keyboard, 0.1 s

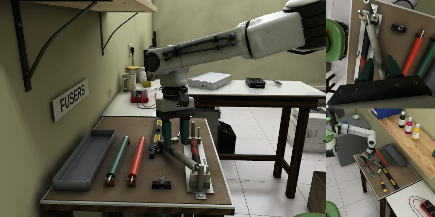R 37 318 691, 4 99 -10, -92 0 -38, 40. Base. Camera 398, 0 31 95, 100 0 0

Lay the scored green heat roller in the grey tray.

> d1 f1 w2 q1
